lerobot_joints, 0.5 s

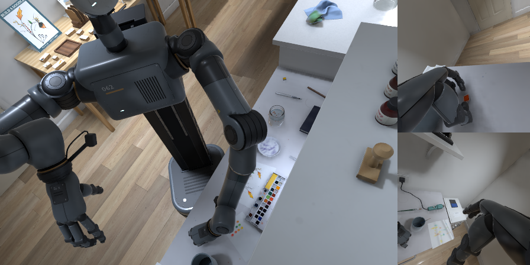R joints 76 69 -42 116 -107 94 -121, 494 -107 1258, 0 0 -100, 100 0 0, 96, tips 17 -13 122, 29 106 123, 6 107 125, -18 107 121. L joints 76 30 -137 79 47 18 29, 487 55 749, -1 0 -100, -7 100 0, 14, tips 18 -25 108, 26 -67 109, 6 -44 75, -13 -40 67. Torso joints 756. Base. Camera 710 229 1796, -56 -9 -82, 17 96 -22
{"right_j1.pos": 75.6, "right_j2.pos": 69.5, "right_j3.pos": -41.7, "right_j4.pos": 115.9, "right_j5.pos": -106.6, "right_j6.pos": 94.0, "right_j7.pos": -120.8, "right_grip.pos": 100, "right_thumb_x.pos": 16.8, "right_thumb_y.pos": -12.7, "right_thumb_z.pos": 121.9, "right_index_x.pos": 29.1, "right_index_y.pos": 106.0, "right_index_z.pos": 123.5, "right_middle_x.pos": 5.6, "right_middle_y.pos": 107.0, "right_middle_z.pos": 124.6, "right_ring_x.pos": -18.0, "right_ring_y.pos": 106.8, "right_ring_z.pos": 121.1, "left_j1.pos": 75.9, "left_j2.pos": 30.3, "left_j3.pos": -136.9, "left_j4.pos": 78.7, "left_j5.pos": 46.8, "left_j6.pos": 17.5, "left_j7.pos": 28.9, "left_grip.pos": 14, "left_thumb_x.pos": 17.7, "left_thumb_y.pos": -25.0, "left_thumb_z.pos": 107.7, "left_index_x.pos": 25.8, "left_index_y.pos": -66.7, "left_index_z.pos": 109.3, "left_middle_x.pos": 5.6, "left_middle_y.pos": -43.8, "left_middle_z.pos": 74.6, "left_ring_x.pos": -13.1, "left_ring_y.pos": -40.1, "left_ring_z.pos": 66.6, "t1.pos": 755.6, "forward.pos": 0.0, "left.pos": 0.0, "turn_left.pos": 0.0}

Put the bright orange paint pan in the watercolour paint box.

{"right_j1.pos": 75.6, "right_j2.pos": 69.5, "right_j3.pos": -41.7, "right_j4.pos": 116.0, "right_j5.pos": -106.6, "right_j6.pos": 94.0, "right_j7.pos": -120.8, "right_grip.pos": 100, "right_thumb_x.pos": 16.8, "right_thumb_y.pos": -12.7, "right_thumb_z.pos": 121.9, "right_index_x.pos": 29.1, "right_index_y.pos": 105.9, "right_index_z.pos": 123.5, "right_middle_x.pos": 5.6, "right_middle_y.pos": 107.0, "right_middle_z.pos": 124.6, "right_ring_x.pos": -18.0, "right_ring_y.pos": 106.8, "right_ring_z.pos": 121.1, "left_j1.pos": 74.7, "left_j2.pos": 29.3, "left_j3.pos": -136.7, "left_j4.pos": 77.0, "left_j5.pos": 46.9, "left_j6.pos": 17.7, "left_j7.pos": 28.8, "left_grip.pos": 10, "left_thumb_x.pos": 17.7, "left_thumb_y.pos": -29.0, "left_thumb_z.pos": 107.7, "left_index_x.pos": 25.8, "left_index_y.pos": -62.7, "left_index_z.pos": 109.3, "left_middle_x.pos": 5.6, "left_middle_y.pos": -43.9, "left_middle_z.pos": 74.2, "left_ring_x.pos": -13.2, "left_ring_y.pos": -40.0, "left_ring_z.pos": 66.7, "t1.pos": 755.6, "forward.pos": -0.1, "left.pos": 0.0, "turn_left.pos": 0.0}
